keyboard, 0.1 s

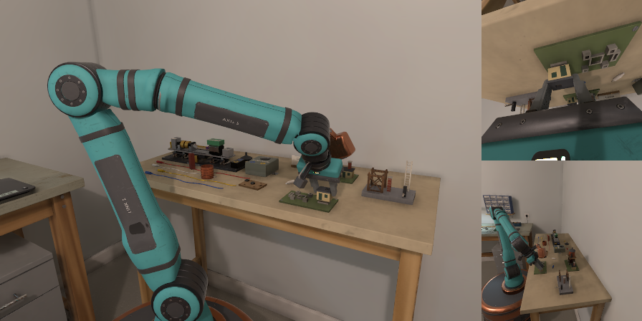R 232 350 858, 30 84 46, -84 0 54, 41. Camera 396, -1 28 96, 100 3 0

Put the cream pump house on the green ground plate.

> f1 w1 x10
